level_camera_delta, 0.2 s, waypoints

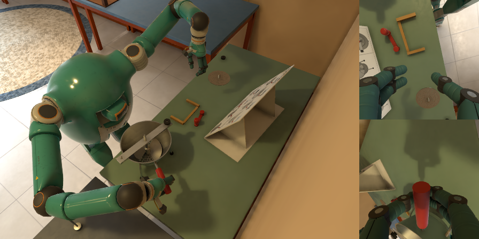R -65 836 366, 37 80 48, -74 56 -37, 9, tips 0 -11 145, 12 11 147, -12 19 147. L 57 752 903, -5 100 -4, -58 1 82, 41, tips 0 30 146, 12 -29 147, -12 -28 147. Base. Camera 967, -2 78 62, 100 2 0

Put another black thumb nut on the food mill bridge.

R499499500500501500491t500504498i500496498m500494498 L547517590489440509501t500500500i500500500m500499500 B501500500
